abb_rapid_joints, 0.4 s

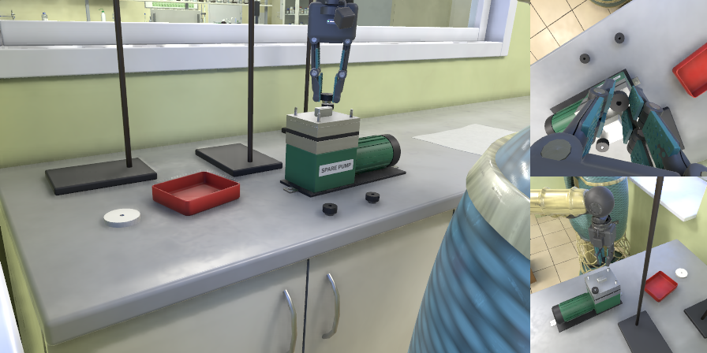R joints 138 52 65 106 -59 -96 -85, 647 -263 204, 2 0 -100, 71 70 2, 21. Torso joints 445. Camera 33 302 320, 77 -54 -32, -57 -82 2
MoveAbsJ [138.3,51.5,65.2,106.4,-59.4,-95.6,-84.6], vmax, fine, tool0;
g_MoveTo 21.3;
Set_torso [445.2];

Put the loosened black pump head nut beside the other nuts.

MoveAbsJ [146.4,54.2,58.1,113.7,-56.2,-93.2,-37.1], vmax, fine, tool0;
g_MoveTo 0.3;
